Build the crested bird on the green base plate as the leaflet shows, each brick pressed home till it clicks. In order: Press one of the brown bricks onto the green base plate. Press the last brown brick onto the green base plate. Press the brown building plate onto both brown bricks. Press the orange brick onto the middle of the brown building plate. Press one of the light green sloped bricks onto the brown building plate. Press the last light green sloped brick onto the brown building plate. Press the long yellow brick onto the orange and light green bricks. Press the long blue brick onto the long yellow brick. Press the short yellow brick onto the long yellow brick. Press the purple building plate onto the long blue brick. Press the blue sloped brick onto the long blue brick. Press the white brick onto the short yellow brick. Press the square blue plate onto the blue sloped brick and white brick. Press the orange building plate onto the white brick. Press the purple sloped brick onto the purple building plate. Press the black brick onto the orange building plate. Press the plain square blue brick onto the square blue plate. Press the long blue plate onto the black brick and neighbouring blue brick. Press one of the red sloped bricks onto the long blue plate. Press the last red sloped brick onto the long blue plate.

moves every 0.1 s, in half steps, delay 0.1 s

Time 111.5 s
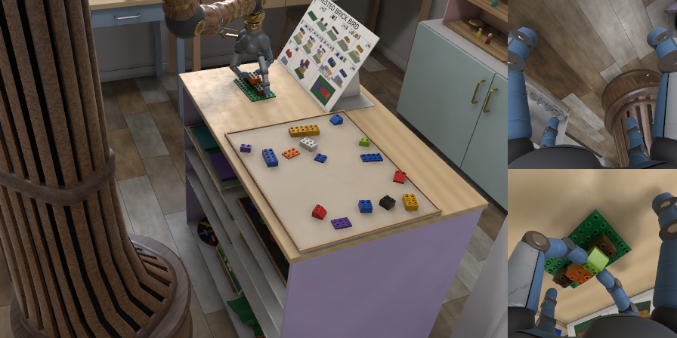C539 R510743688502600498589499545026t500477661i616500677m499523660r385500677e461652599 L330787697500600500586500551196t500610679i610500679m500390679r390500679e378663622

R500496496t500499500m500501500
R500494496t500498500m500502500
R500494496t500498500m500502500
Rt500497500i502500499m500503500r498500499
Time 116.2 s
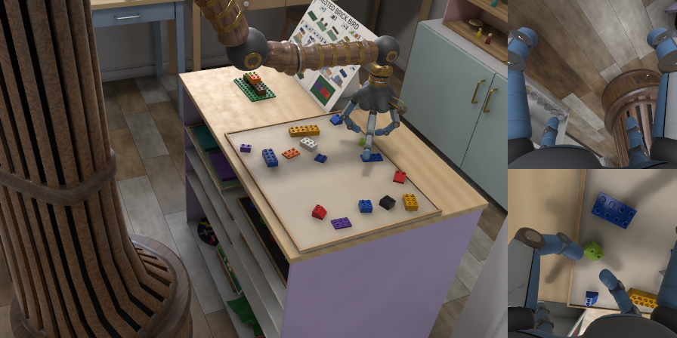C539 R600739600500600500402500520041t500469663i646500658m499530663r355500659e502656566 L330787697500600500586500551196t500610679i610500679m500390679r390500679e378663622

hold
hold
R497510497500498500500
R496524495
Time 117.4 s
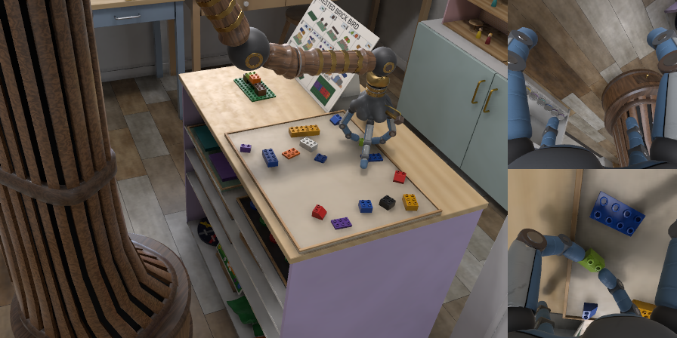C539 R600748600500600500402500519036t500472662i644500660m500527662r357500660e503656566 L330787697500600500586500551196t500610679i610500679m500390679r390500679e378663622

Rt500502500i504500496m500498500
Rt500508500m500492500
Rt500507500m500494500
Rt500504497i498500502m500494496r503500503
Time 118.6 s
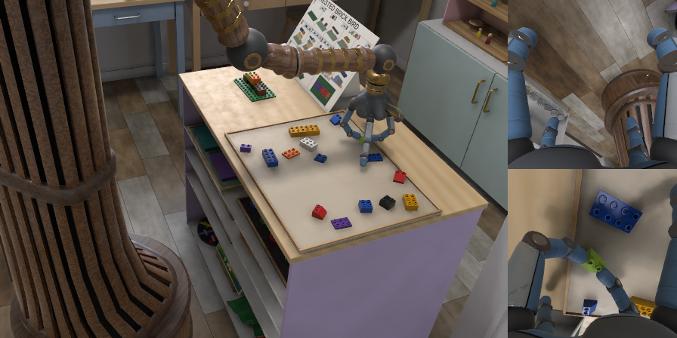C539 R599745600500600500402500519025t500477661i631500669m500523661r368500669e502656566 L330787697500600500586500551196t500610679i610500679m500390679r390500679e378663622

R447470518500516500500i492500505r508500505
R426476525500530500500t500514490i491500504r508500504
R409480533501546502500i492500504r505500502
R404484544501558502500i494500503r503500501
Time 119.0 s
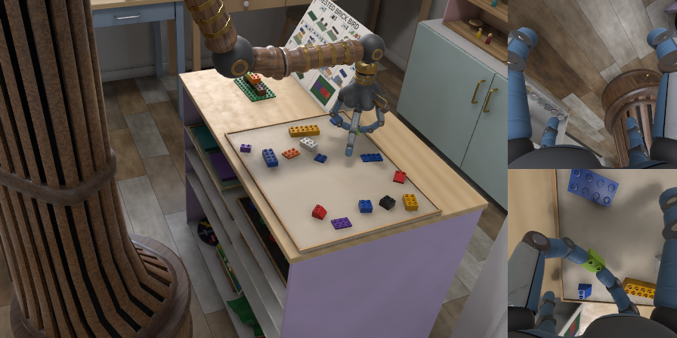C539 R585739605501600500407501536025t500477661i620500675m500522661r380500675e487663563 L330787697500600500586500551196t500610679i610500679m500390679r390500679e378663622

R407486556499566503500r504500502
R412486562499570503500
R420486565501574502500
R427488566501574502500
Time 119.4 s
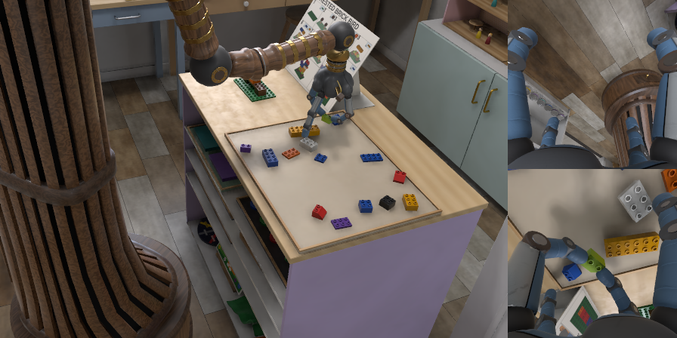C539 R568736616501600500431501572025t500477661i616500677m500522661r383500677e479666562 L330787697500600500586500551196t500610679i610500679m500390679r390500679e378663622

R432486568501572502500
R435488569501572502500
R437488569501574502500e481496531
R439486570501574502500
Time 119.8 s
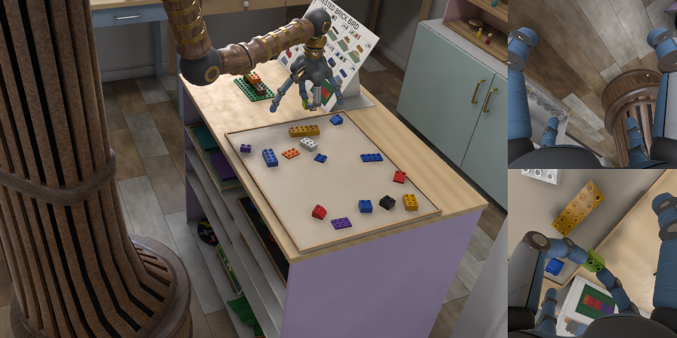C539 R551733633501600499488501599025t500477661i615500677m500522661r384500677e472667565 L330787697500600500586500551196t500610679i610500679m500390679r390500679e378663622

R438486572501572502500
R440486571501572502500
R436486576503572501500
R432486582502574499500
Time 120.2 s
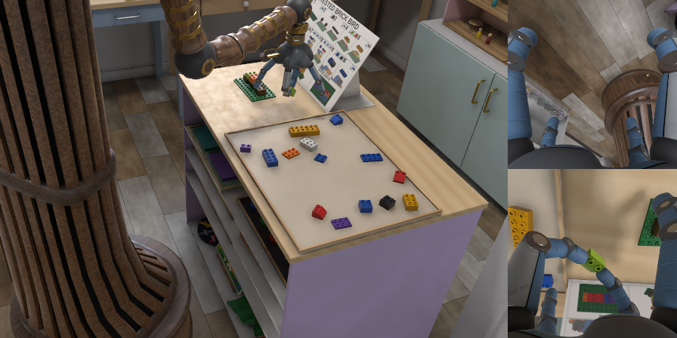C539 R539731647500600499537501593025t500477661i615500677m500522661r384500677e469666570 L330787697500600500586500551196t500610679i610500679m500390679r390500679e378663622

R430488583500570500500
R432494577501562502500
R441500569501550502500
R452508555503536501500
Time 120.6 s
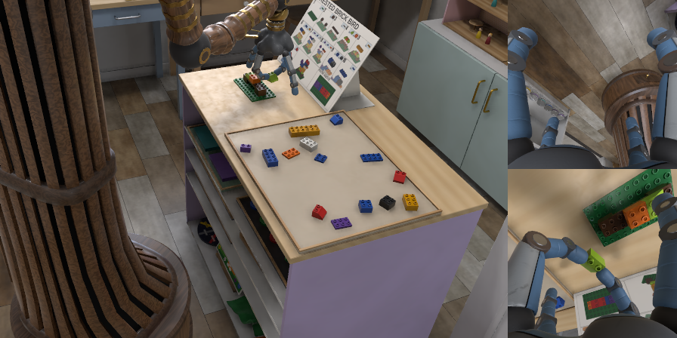C539 R524729665500600499579500561025t500477661i615500677m500522661r384500677e465663580 L330787698500600500586500551196t500610679i610500679m500390679r390500679e378663622

R464516541503522501500
R478520523502512499500
R489520509
R496514502501502502500
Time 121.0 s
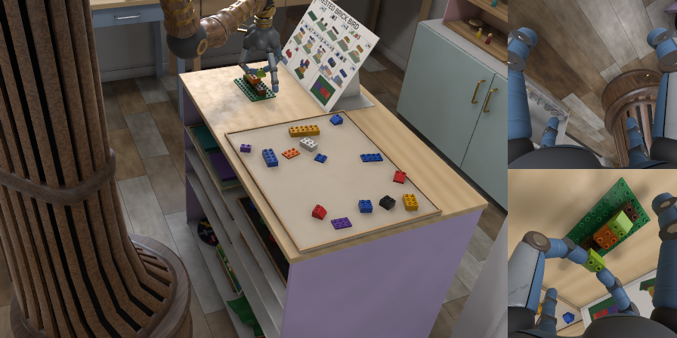C539 R516732675500600500590500544025t500477661i615500677m500522661r384500677e463660585 L330787698500600500586500551196t500610679i610500679m500390679r390500679e378663621

R502506499501500502500
R502502499
hold
hold
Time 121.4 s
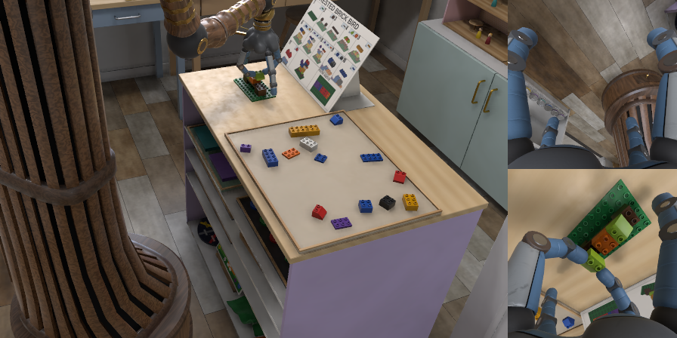C539 R516735676500600500590500543025t500477661i615500677m500522661r384500677e463660586 L330787697500600500586500551196t500610679i610500679m500390679r390500679e378663622

hold
R501498497
hold
R503498497
R504498494
hold
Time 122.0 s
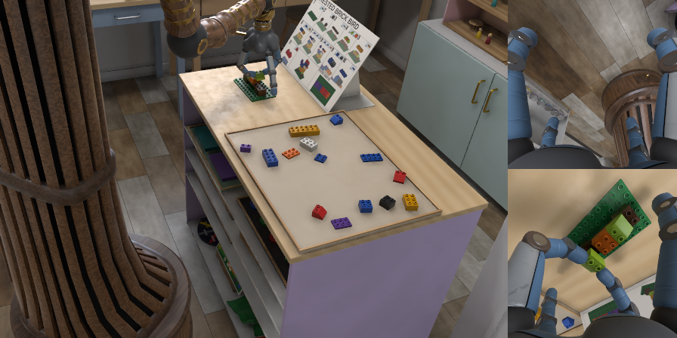C539 R516735676500600500590500544025t500477661i615500677m500522661r384500677e463660586 L330787698500600500586500551196t500610679i610500679m500390679r390500679e378663622

hold
R498512501
R498526501499500498500
R498524501
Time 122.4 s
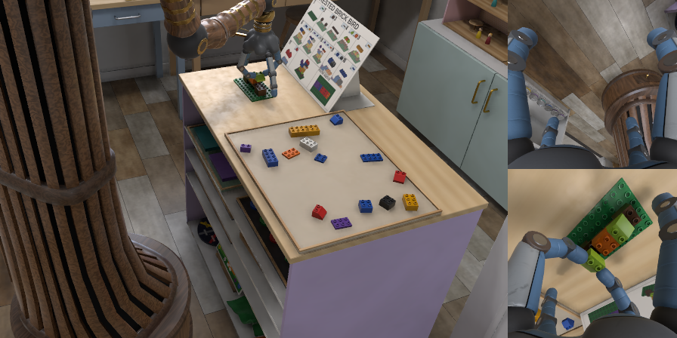C539 R516737676500600500590500544025t500477661i615500677m500522661r384500677e463660586 L330787697500600500586500551196t500610679i610500679m500390679r390500679e378663622

R498514501
R499508498
R499508498
R499508498
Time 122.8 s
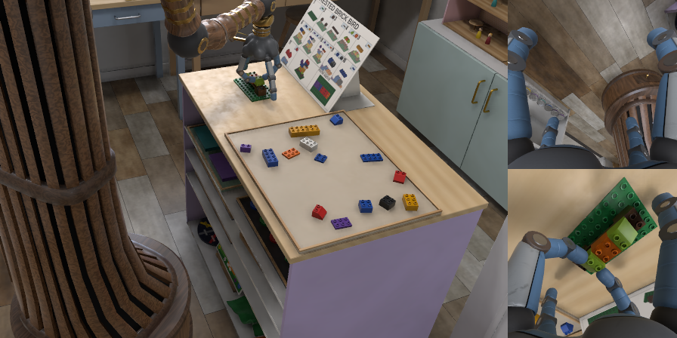C539 R516740676500600499590500544025t500477661i615500677m500522661r384500677e463660586 L330787698500600500586500551196t500610679i610500679m500390679r390500679e378663622

R499508498
R501508497
R501512497501500502500
R501518497503500501500
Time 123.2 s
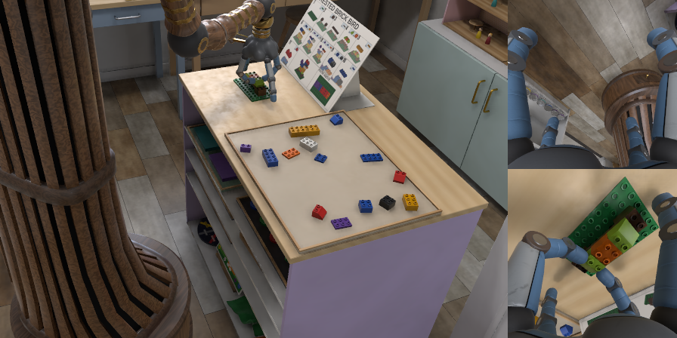C539 R516742676500600500590500544025t500477661i615500677m500523661r384500677e463660586 L330787697500600500586500551196t500610679i610500679m500390679r390500679e378663622

R501518497503500501500
R500516496
hold
hold
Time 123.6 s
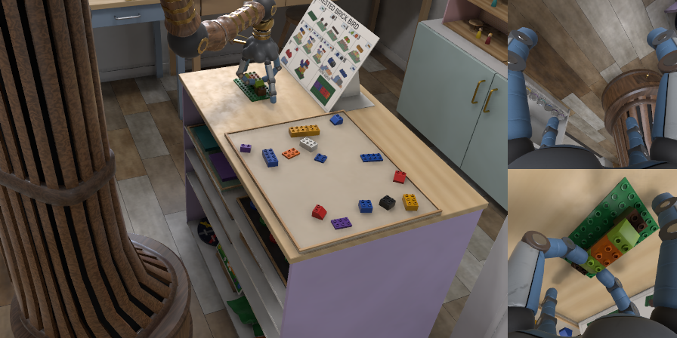C539 R516743676500600501590500544026t500477660i615500677m500522660r384500677e464660586 L330787697500600500586500551196t500610679i610500679m500390679r390500679e378663622

R500508496t500507496m500488493
R500502496t500500501m500499500
R500498496t500499500m500501500
R500496496t500498500m500502500
Rt500498500m500502500
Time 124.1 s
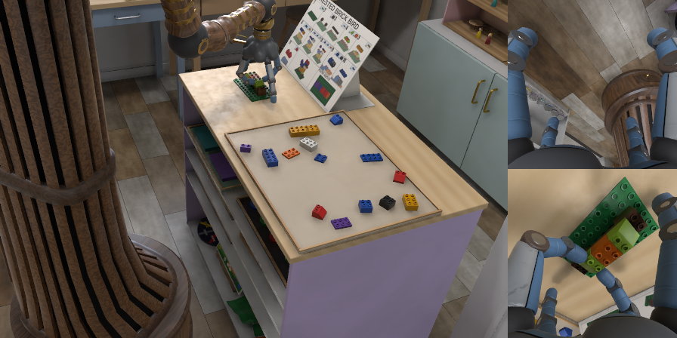C539 R516742676500600501590500544028t500475661i615500677m500524661r384500677e463660586 L330787698500600500586500551196t500610679i610500679m500390679r390500679e378663622

Rt500497500m500502500
Rt500497500m500503500
Rt500499500
R499496498t500498501i514500493m500504501r486500493
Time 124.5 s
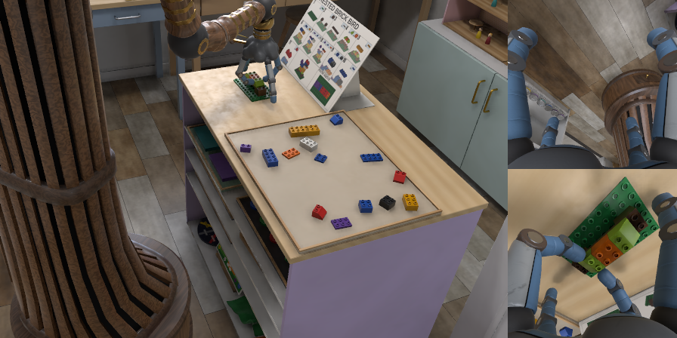C539 R516742676500600501590500544034t500472661i615500677m500526661r384500677e463660586 L330787698500600500586500551196t500610679i610500679m500390679r390500679e378663622

R499488498t500498501i517500491m500504501r481500490
R501476497t500497501i517500490m500503501r483500490
R501460493500498500500i515500489m500502501r488500491
R502450486500494500500i514500490r491500493
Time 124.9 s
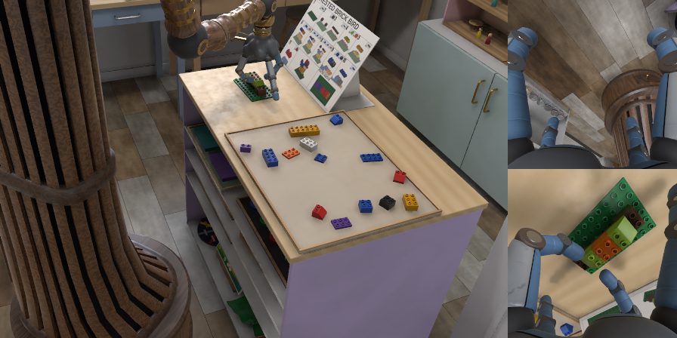C539 R516738676500600501590500544041t500470662i633500668m500530662r367500668e463660585 L330787698500600500586500551196t500610679i610500679m500390679r390500679e378663622

R508446464500482500500i511500492r489500491
R514450439498468501500i506500495
R519470412497452499500i502500498
R525492392497440499500i501500499r498500498
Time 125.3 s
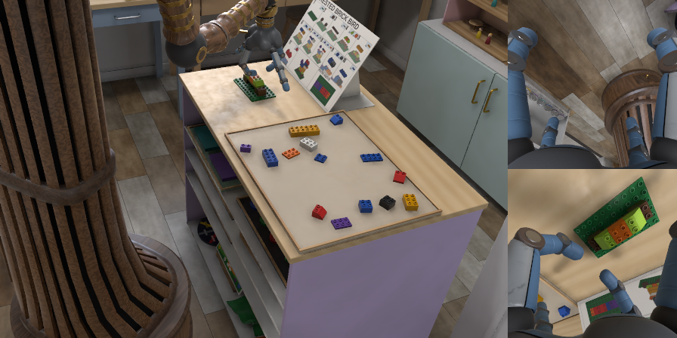C539 R518727666500600501580499560042t500469662i644500659m500531662r356500659e463663579 L330787698500600500586500551196t500610679i610500679m500390679r390500679e378663622

R532508387497432499500i504500496
R540514389497428497500
R547516397497426497500
R556516406497428497500
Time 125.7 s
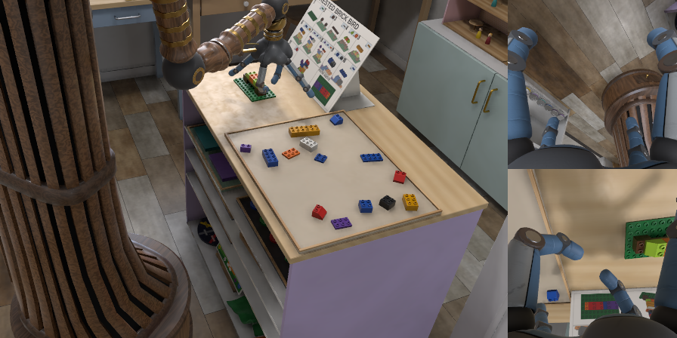C539 R526729642502600500538499592042t500469662i643500660m500531662r354500658e463669561 L330787697500600500586500551196t500610679i610500679m500390679r390500679e378663622

R566516415498432496500i503500497
R573514420498434496500
R570514428499442498500i503500497
R566514437501454497500
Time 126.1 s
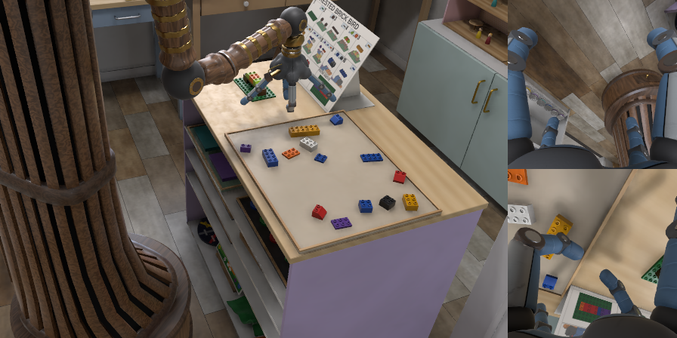C539 R541732624504600501487500599042t500469662i643500661m500531662r354500658e463671551 L330787697500600500586500551196t500610679i610500679m500390679r390500679e378663622

R555516448500466496500
R545516459498476496500i503500497
R531516472499486498500
R518516483
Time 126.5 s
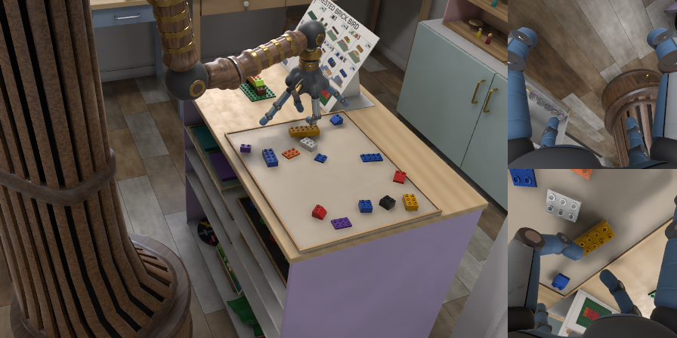C539 R553736614504600502463500593042t500469662i642500661m500531662r354500658e465671550 L330787697500600500586500551196t500610679i610500679m500390679r390500679e378663622

R508514490i503500497
R502508495499500498500
R498504496i503500497
Ri503500497
